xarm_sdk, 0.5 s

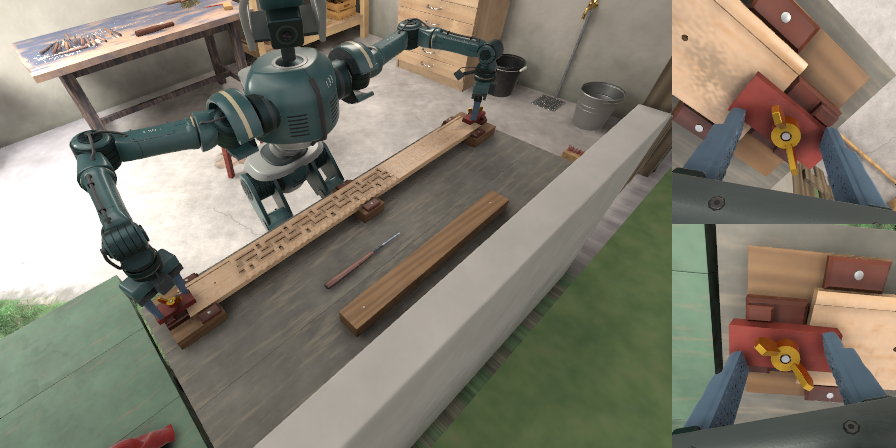R 295 -574 882, 0 0 -100, -32 95 0, 63. L 291 581 880, -1 -1 -100, -47 88 0, 63. Base. Camera 899 -539 1576, -55 41 -73, 65 76 -6
right.set_servo_cartesian([295.2, -573.7, 881.7, 179.9, 0.2, -161.6])
right.set_gripper_position(484)
left.set_servo_cartesian([291.4, 581.0, 880.0, 180.0, -0.7, -152.0])
left.set_gripper_position(488)
base.move(0.0, 0.0, 0.0)

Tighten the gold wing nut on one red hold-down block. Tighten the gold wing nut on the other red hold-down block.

right.set_servo_cartesian([295.1, -573.5, 882.0, 179.9, 0.2, -114.4])
right.set_gripper_position(183)
left.set_servo_cartesian([291.2, 581.3, 880.1, 179.8, -0.6, -104.9])
left.set_gripper_position(179)
base.move(-0.1, -0.1, 0.0)
